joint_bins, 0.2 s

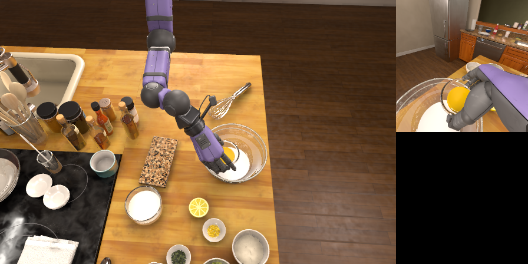R joints -2 23 79 -63 -50 59, 528 239 162, -18 48 -86, 94 35 1, 77, tips 15 2 122, 21 100 120, 4 87 123, -12 89 120, -28 90 104. Torso joints 516. Camera 949 177 933, -55 -3 -84, -5 100 -1

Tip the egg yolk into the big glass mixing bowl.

128 128 128 128 128 128 168 128 128 128 128 129 127 128 128 128 128 128 128 128 128 128 128
